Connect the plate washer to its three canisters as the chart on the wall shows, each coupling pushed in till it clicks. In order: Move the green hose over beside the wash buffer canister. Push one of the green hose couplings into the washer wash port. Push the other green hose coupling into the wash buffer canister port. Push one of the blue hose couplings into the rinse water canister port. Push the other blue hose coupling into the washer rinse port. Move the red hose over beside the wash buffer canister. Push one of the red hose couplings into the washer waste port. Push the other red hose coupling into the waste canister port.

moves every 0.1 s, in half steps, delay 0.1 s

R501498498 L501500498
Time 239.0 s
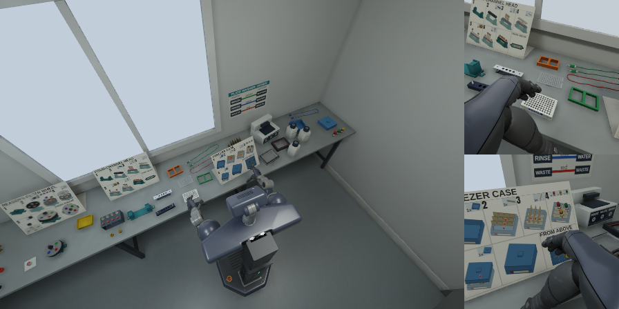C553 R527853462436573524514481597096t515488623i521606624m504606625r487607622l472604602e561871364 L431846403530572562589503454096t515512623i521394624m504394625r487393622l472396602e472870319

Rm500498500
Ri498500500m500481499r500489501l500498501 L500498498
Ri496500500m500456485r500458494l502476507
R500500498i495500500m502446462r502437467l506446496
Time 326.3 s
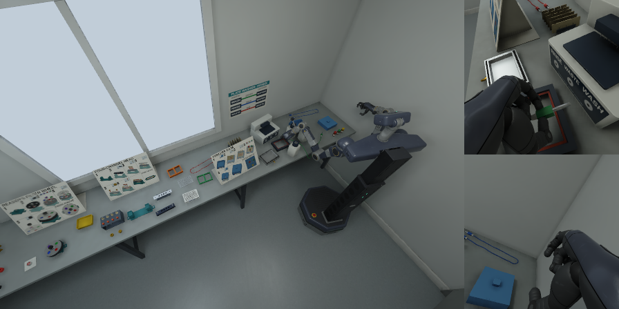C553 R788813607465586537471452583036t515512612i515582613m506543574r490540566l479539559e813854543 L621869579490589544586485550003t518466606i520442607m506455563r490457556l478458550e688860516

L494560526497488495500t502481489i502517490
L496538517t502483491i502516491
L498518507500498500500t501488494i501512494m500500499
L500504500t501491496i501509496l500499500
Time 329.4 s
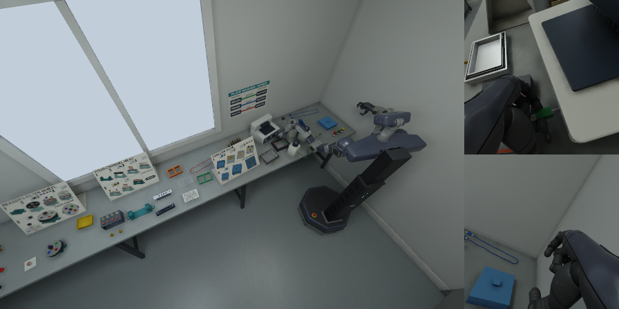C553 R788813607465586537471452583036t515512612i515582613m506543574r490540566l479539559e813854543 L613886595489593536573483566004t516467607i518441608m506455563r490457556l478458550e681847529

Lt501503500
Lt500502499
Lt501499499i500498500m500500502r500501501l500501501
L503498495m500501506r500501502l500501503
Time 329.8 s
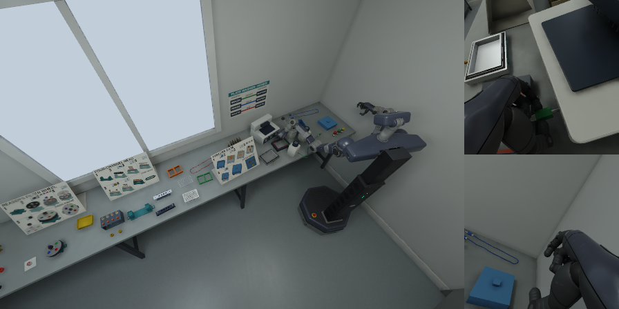C553 R788813608465586537471452583036t515512612i515582613m506543574r490540566l479539559e813854543 L612886595489593536573483566009t516471607i518439608m506455563r490457556l478458550e681847529

L506498490m500502507r500502506l500501503
L511500485m500501507r500501504l501502506
L512498482m500500505r500503504l500501504
L511498485r500502503l500500503
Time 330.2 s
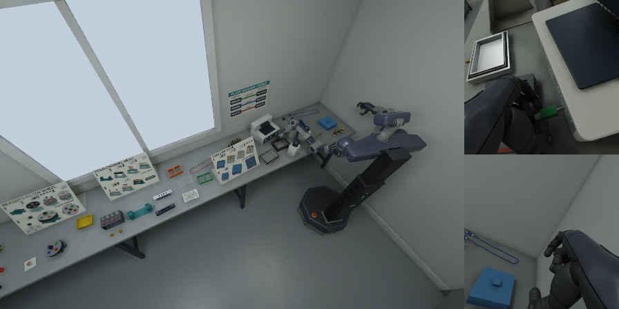C553 R788813607465586537471452583036t515512612i515582613m506543574r490540566l479539559e813854543 L614886593489593535573483566008t517470606i518437608m506457570r490459561l478460554e682849528

L506498490r500501503l500500502
Lm500500501
Lr500500502
Lr500499501l501500501
Lt500496500i500504500r500499502
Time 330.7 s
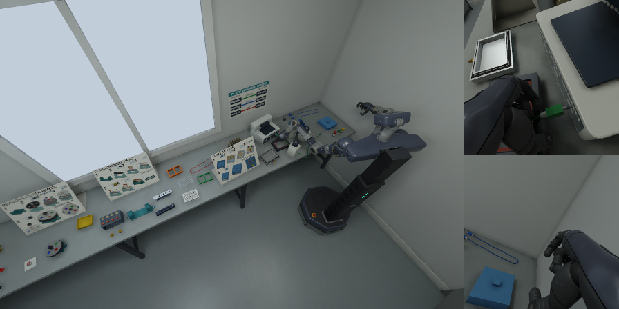C553 R788813608465586537471452583036t515512612i515582613m506543574r490540566l479539559e813854543 L615886591489593536573483566008t517470606i518437608m506457574r491461565l478461558e683851527

Lt500495500i500505500
Li500505500l500500501
Li501505500
Lt501498500i501505500
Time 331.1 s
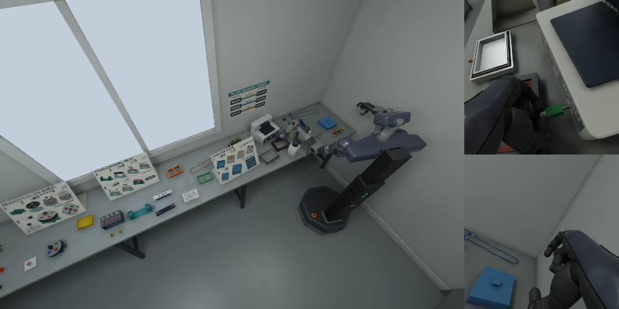C553 R788813607465586537471452583036t515512612i515582613m506543574r490540566l479539559e813854543 L615886591489593536573483566001t517465607i518442608m506457574r491460566l479461560e683851527

Li501505500
Lt500500499i500502499
Lt501496497i501505496m500500498r499500497l500500498
Lt501491494i502508493m500500497
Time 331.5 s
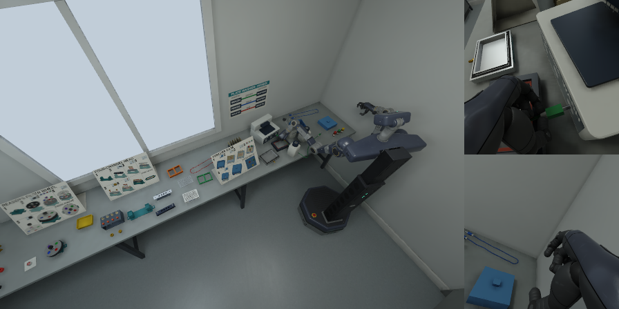C553 R788813607465586537471452583036t515512612i515582613m506543574r490540566l479539559e813854543 L615886591489593536573483566000t517465607i519445609m506457574r490460566l479461560e683851527

Lt501491494i502509494m500500497r500500497l501500497
L500498500t501490495i501510494m500500497r500500497
L497500505502502500500m500500497r500500497l501499498
L492500510502504500500m500500497r500500497l500500498
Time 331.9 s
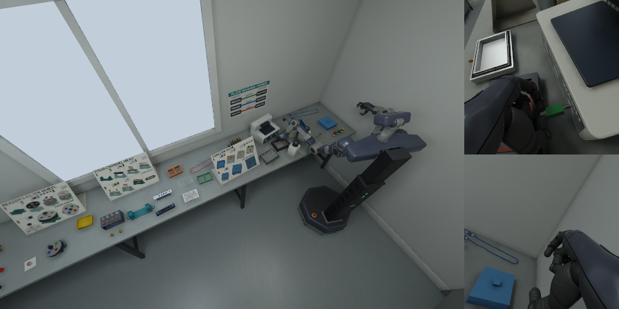C553 R788813607465586537471452583036t515512612i515582613m506543574r490540566l479539559e813854543 L615887591489593535573483567000t518464605i522446607m506457570r490460562l479461556e683851527

L491496515500496500500m500500497r500500497l500500498
L490490519500488500500m500500497l500500498
L487488522500490500500m500500497r500499497l500499498
L485486522500494500500
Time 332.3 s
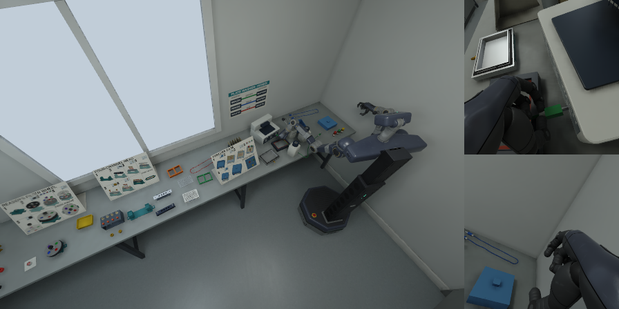C553 R788813607464586537471452583036t515512612i515582613m506543574r490540566l479539559e813854543 L614887592489594533569483571000t517463605i522446607m506457566r490460559l479460554e682848529

L484482527502498501500i499510495m500499498l500499498
L481480530
L481480530i499511494m500499499r500499499
L486480524
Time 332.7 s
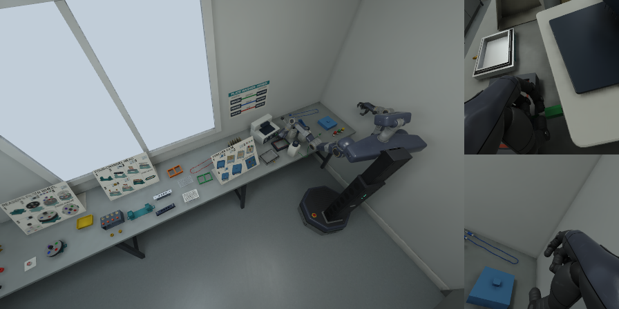C553 R788813607465586537471452583036t515512612i515582613m506543574r490540566l479539559e813854543 L613886594489594532567483572000t516463605i521446608m506456563r490459557l478459552e680844532

L490490511505510505500
L494500500507518504500t502490495r499499499l500499499
L498502499505514503500
L498502499
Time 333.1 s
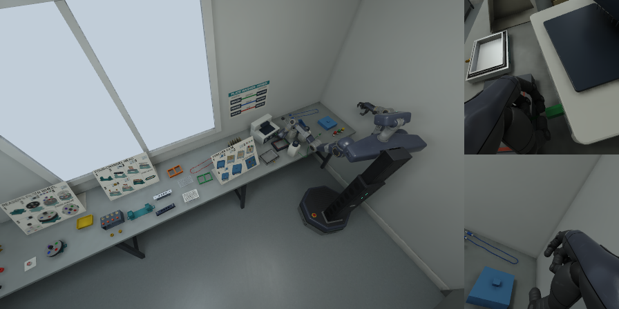C553 R788813608465586537471452583036t515512612i515582613m506543574r490540566l479539559e813854543 L613886595490593536572482567000t517464606i522446608m506455563r490458556l478458551e681846530

hold
hold
L500500498i499511493r500499500
L502500493t501494497i498507495m500500502r500500502l501501502
L504500491t501502500i498496498m500501507r500501504l500501503
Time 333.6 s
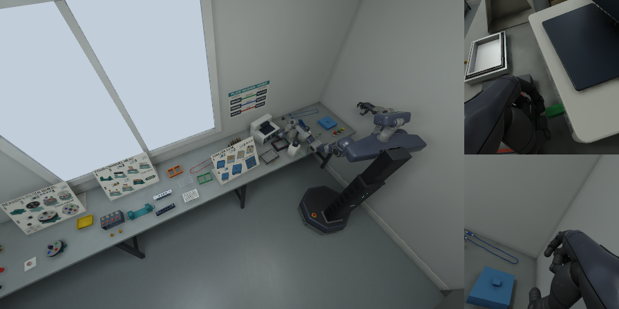C553 R788813608465586537471452583036t515512612i515582613m506543574r490540566l479539559e813854543 L613886595490593536573483566000t517464606i521446608m506455563r490457556l478458551e681847529

L506498490t500509500i498487500m500500508r500502508l501502507
L503484489t499509501i498486501m500500504r500501505l500501504
L500464492t499507501m500500502
L498442492t500502500m500501504r500500502l500500502
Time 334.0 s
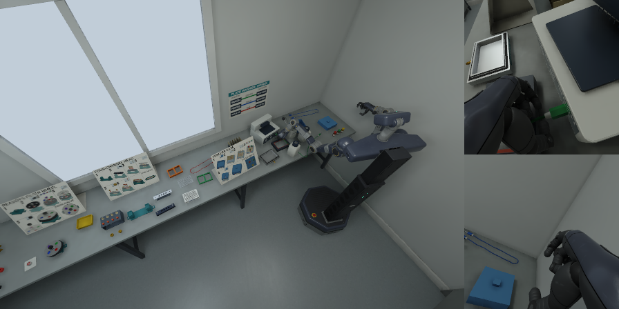C553 R788813607465586537471452583036t515512612i515582613m506543574r490540566l479539559e813854543 L613884593490593536573483566012t517472607i517434608m506456570r490459563l478460557e682849528

L500426492500502500500i500499500
L515418494503512503500i500501500r500500502
L533416500505522505500i500501500r500500502
L553420505506530507500l501501501
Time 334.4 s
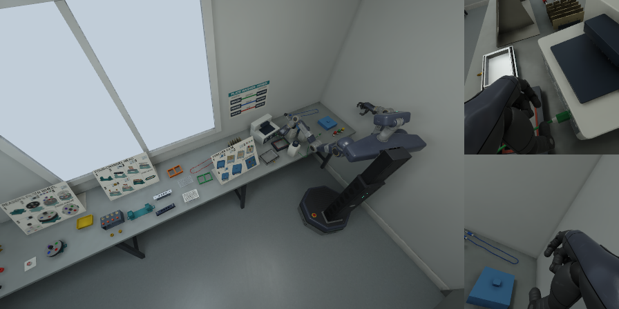C553 R788813608465586537471452583036t515512612i515582613m506543574r490540566l479539559e813854543 L615868592491592538577483561014t518473606i517433608m506457574r490459565l478460559e682847530

L565426510504534507500
L574434514504534507500
L581442517504534507500
L585450517504534507500
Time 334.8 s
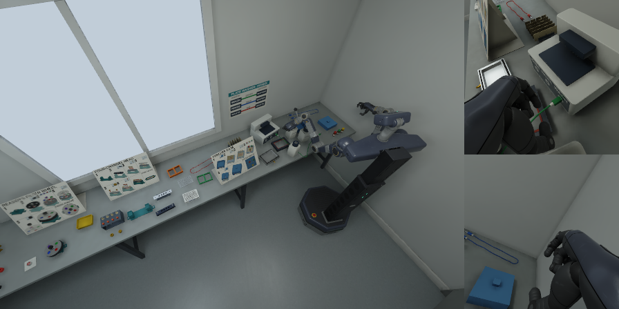C553 R788813607465586537471452583036t515512612i515582613m506543574r490540566l479539559e813854543 L630852595496590543591486539013t518473606i517433608m506457574r490459566l479461560e687850529

L589456518504534507500
L593464517504534507500
L598472518501534506500
L600480518501534506500
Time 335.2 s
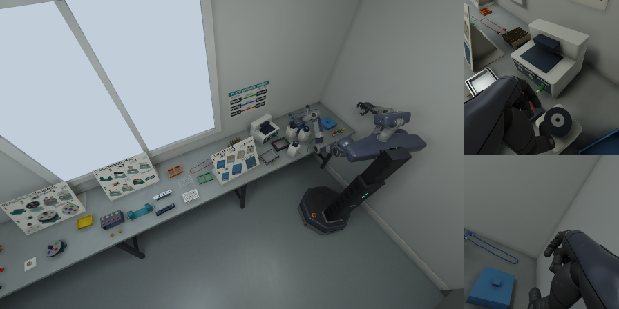C553 R788813607465586537471452583036t515512612i515582613m506543574r490540566l479539559e813854543 L651844600502589545599491514013t518473606i517433608m506457574r490459566l479461560e693852528

L599488516501534506500
L599498514501534506500e518512489
L599506514500534506500e517512485
L598516512500534506500
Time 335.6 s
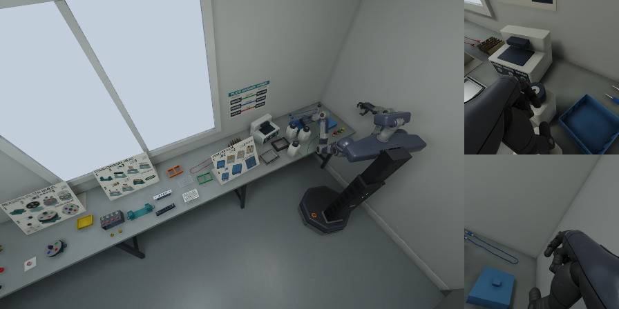C553 R788813608465586537471452583036t515512612i515582613m506543574r490540566l479539559e813854543 L671842603509589545599495491013t518473606i517433608m506457574r490459566l479461560e698854526

L598524512499532504500
L593532509499532504500
L591542508499534504500
L586552505499532502500
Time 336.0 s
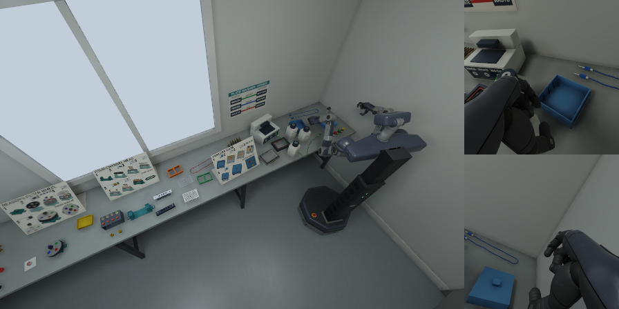C553 R788813608465586537471452583036t515512612i515582613m506543574r490540566l479539559e813854543 L695848606516590540593500463013t518473606i517433608m506457574r490459566l479461560e703857521

L579558502499532502500
L572566500497530503500
L567574497497530503500
L559580495499530502500
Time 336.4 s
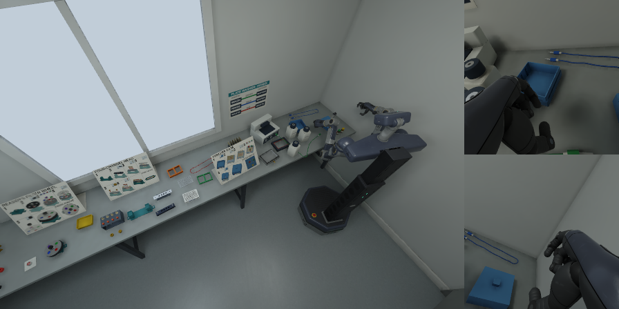C553 R788813607465586537471452583036t515512612i515582613m506543574r490540566l479539559e813854543 L713862607522592533582501442013t518473606i517433608m506457574r490459566l479461560e705862514

L550584495498528500500
L540584494498526500500
L529580493498524500500
L516562492498516500500
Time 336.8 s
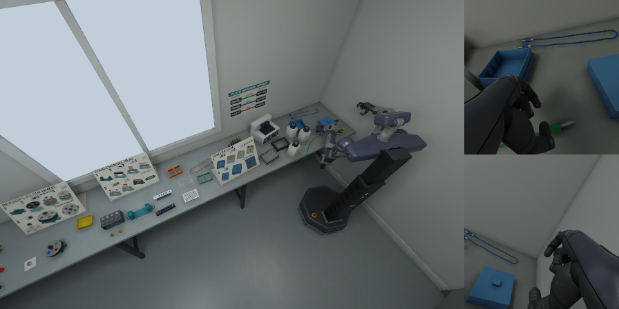C553 R788813608465586537471452583036t515512612i515582613m506543574r490540566l479539559e813854543 L724881606527593526568501426013t518473606i517433608m506457574r490459566l479461560e704866505

L507540494500508500500
L501518498
hold
L498498499
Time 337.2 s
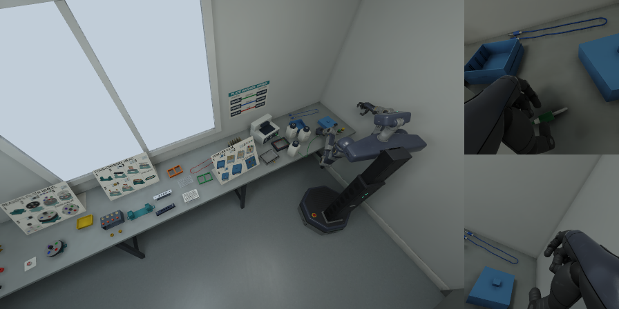C553 R788813608464586537471452583036t515512612i515582613m506543574r490540566l479539559e813854543 L725889605529593524563500423013t518473606i517433608m506457574r490459566l479461560e703867501

hold
hold
hold
L497498497
hold
L498498499
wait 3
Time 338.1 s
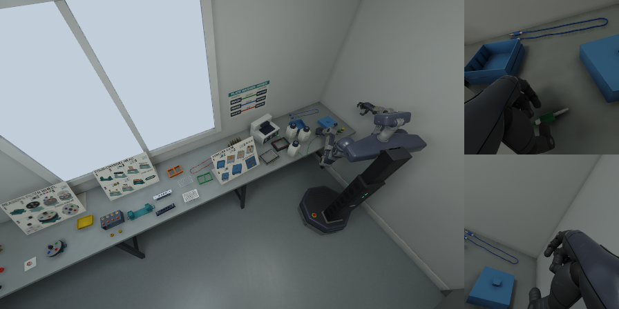C553 R788813608464586537471452583036t515512612i515582613m506543574r490540566l479539559e813854543 L725889605529593524563500423013t518473606i517433608m506457574r490459566l479461560e703867501

L496516501
L493530504498498500500
L492532502
L496526499
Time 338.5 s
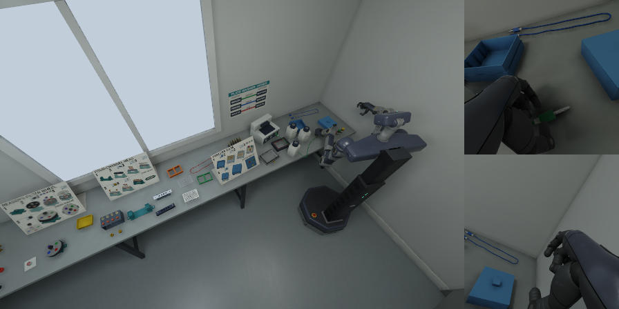C553 R788813607464586537471452583036t515512612i515582613m506543574r490540566l479539559e813854543 L724892606529593524564500423013t518473606i517433608m506457574r490459566l479461560e702867501

L500522498
L500518498
hold
hold
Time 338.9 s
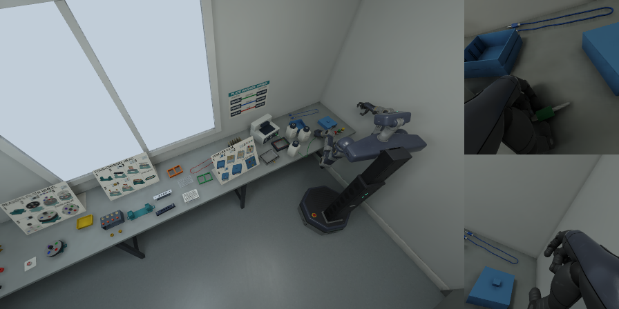C553 R788813607464586537471452583036t515512612i515582613m506543574r490540566l479539559e813854543 L724897606528593524564500423013t518473606i517433608m506457574r490459566l479461560e702868500

hold
Lt500496500i501504500
Li501505500
Lt500496500
Lt499497500i500505500
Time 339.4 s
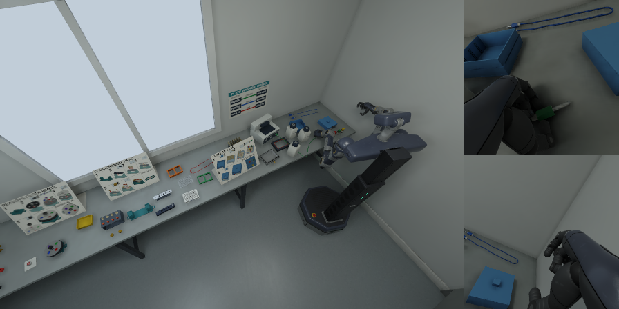C553 R788813607464586537471452583036t515512612i515582613m506543574r490540566l479539559e813854543 L724897606528593524564500423009t518471606i518437607m506457574r490459566l479461560e702868500

hold
Lt499497500i500505500
Lt500498499i501503499r500500499
Lt501491496i502509495m500500497r500500497l500500498
